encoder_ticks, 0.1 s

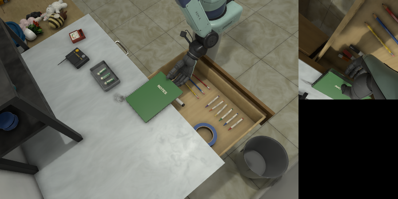R joints -7 54 33 137 -142 70 -21, 410 158 144, 100 4 -5, -5 0 -100, 25, tips 15 28 124, 21 67 125, 4 68 125, -12 68 122, -28 70 109. Camera 697 554 940, -17 -42 -89, -80 59 -12
1963,2668,2420,3609,436,2843,1806,25,15,28,124,21,67,125,4,68,125,-12,68,122,-28,70,109

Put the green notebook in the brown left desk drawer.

1987,2660,2415,3576,425,2800,1777,27,15,26,124,21,68,126,4,68,126,-12,68,122,-28,70,109
